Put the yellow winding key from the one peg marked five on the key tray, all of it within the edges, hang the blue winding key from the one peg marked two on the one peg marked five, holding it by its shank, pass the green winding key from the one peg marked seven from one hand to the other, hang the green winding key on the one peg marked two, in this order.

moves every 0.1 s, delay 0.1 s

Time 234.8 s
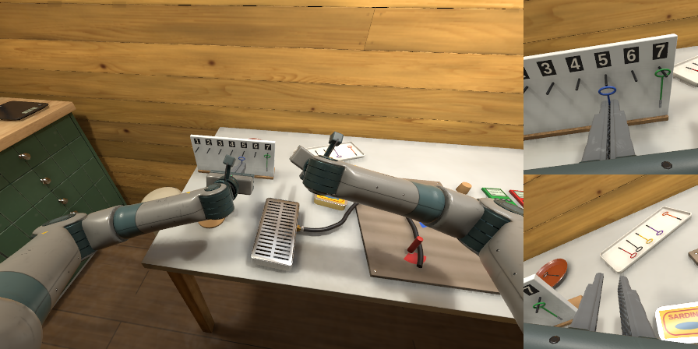C541 R539610388506548588588540473022e616588307 L486621397514534593599500485001e395608314

R479498469508473470500
R480498470508475471500
R484498476506480477500
R488500482504485484500
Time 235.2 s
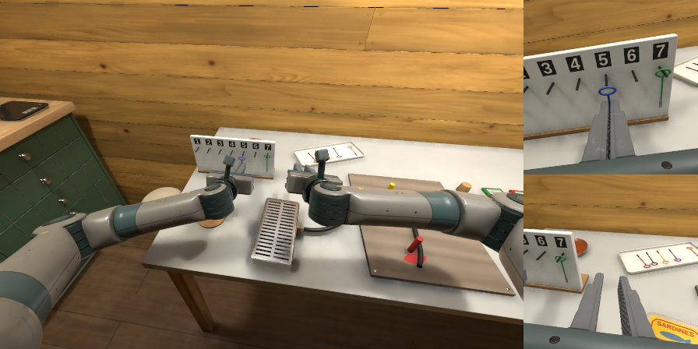C541 R532610378494539592600508503022e620582307 L486621397514534593599500485001e395608314

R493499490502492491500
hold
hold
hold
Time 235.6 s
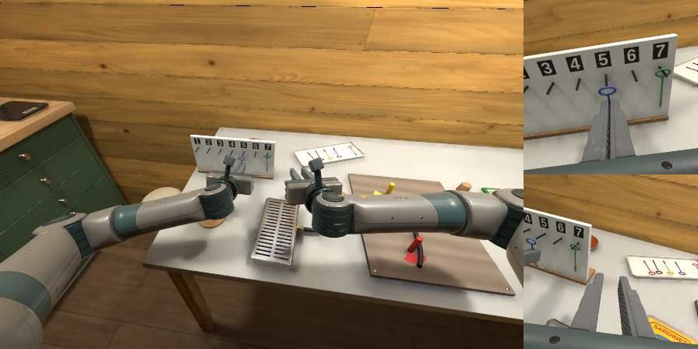C541 R531610376490538592599500510022e621581307 L486621397514534593599500485001e395608314

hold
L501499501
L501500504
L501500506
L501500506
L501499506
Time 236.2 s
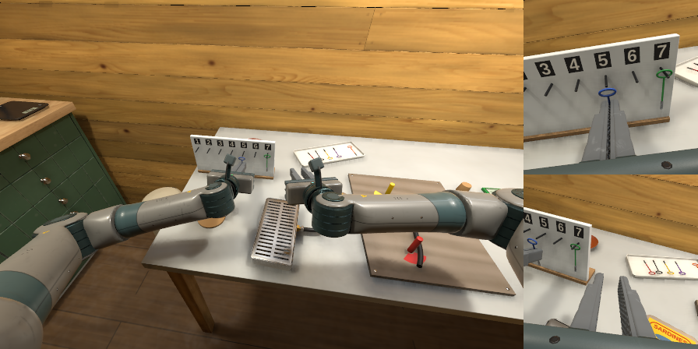C541 R531610376490538592599500510022e621581307 L486622399514534593599500485001e396608314

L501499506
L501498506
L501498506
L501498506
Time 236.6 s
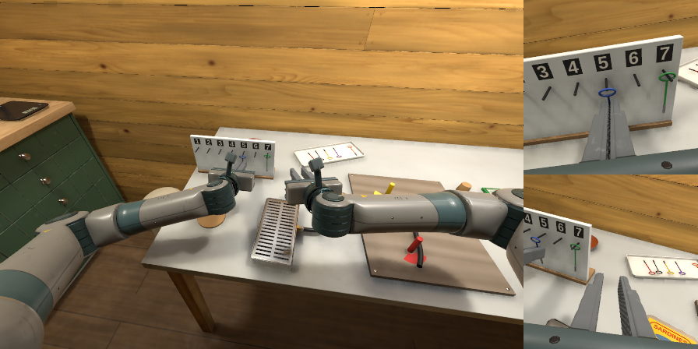C541 R531610376490538592599500510022e621581307 L487622402514534593599500485001e396608315

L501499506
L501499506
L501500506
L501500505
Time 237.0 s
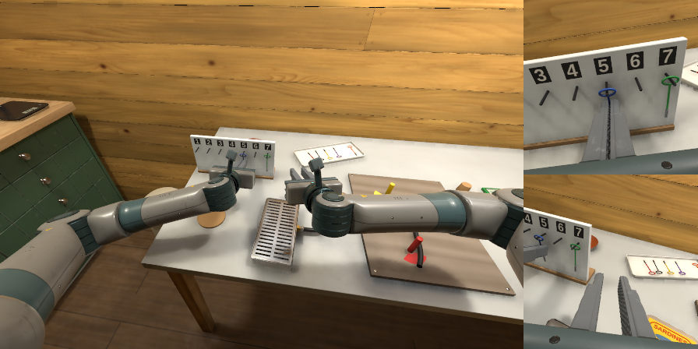C541 R531610376490538592599500510022e621581307 L487622404514534593599500485001e397607316

hold
hold
hold
L500499499500500500521
hold
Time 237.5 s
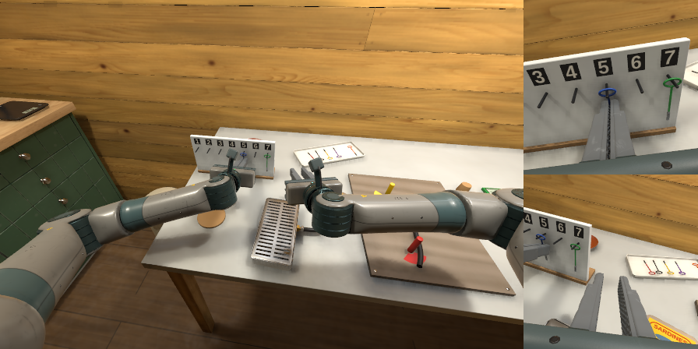C541 R531610376490538592599500510022e621581307 L487622405514534593599500485001e397607316

hold
L500499497
L499498490
L498497482
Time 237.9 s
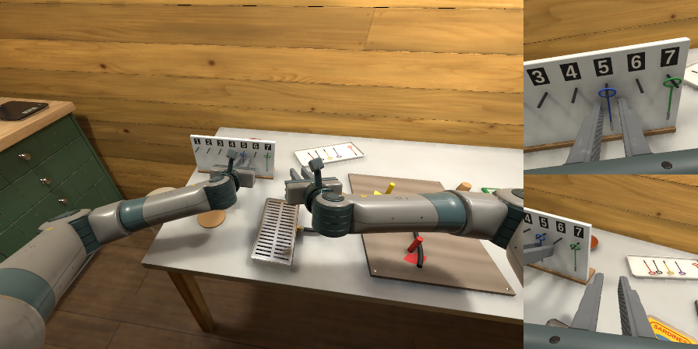C541 R531610376490538592599500510022e621581307 L487622405514534593599500485022e397608316

L496496477501503500500
R499500500 L495495476501507501500
R495503503500501500500 L493493478502515501500
R490508507501503500500 L492491479502522502500
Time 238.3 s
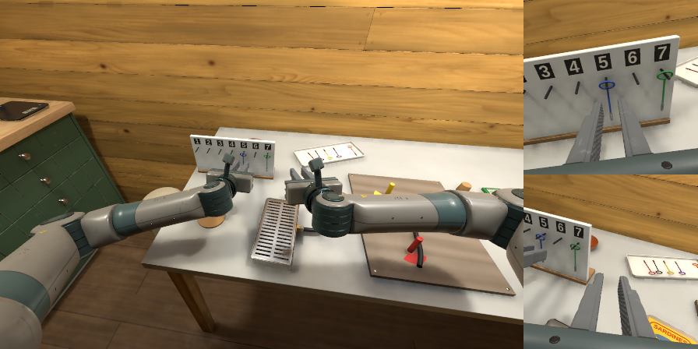C541 R530610376490538592599500510022e620581307 L486621397518534592598500480022e390606312

R482514514501506500500 L490490480503529502500
R475521520501508500500 L489489479503533503500
R469525525501509500500 L488488478503536503500
R468527526502510500500e444521518 L488487478503536502500
